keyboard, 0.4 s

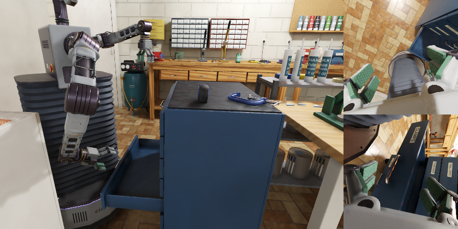R -347 610 955, 65 49 58, 55 -83 9, 104. L -183 105 1406, 0 100 0, 64 0 -77, 112. Camera 1091, 1 33 94, 100 -2 0

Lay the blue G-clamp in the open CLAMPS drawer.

R> d19 r50 s21 k6 q15 j1
